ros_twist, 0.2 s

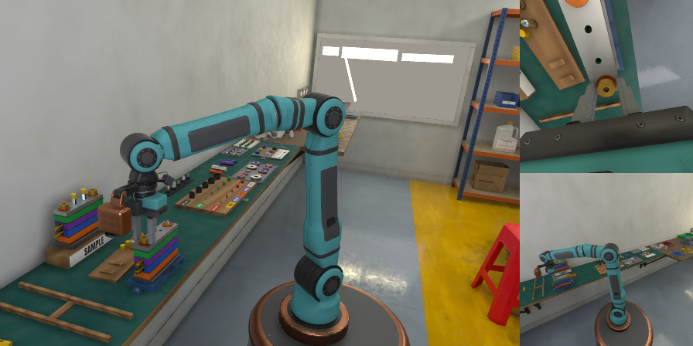R 615 281 939, 0 0 -100, -90 43 0, 32. Base. Camera 435 1218 1442, -11 -94 -32, -99 9 6

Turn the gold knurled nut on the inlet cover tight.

twist: {linear: {x: -0.001, y: -0.001, z: -0.002}, angular: {x: 0.00, y: 0.01, z: 2.00}}
gripper: {position: 0.032}
cmd_vel: {linear: {x: 0.000, y: 0.000}, angular: {z: 0.00}}
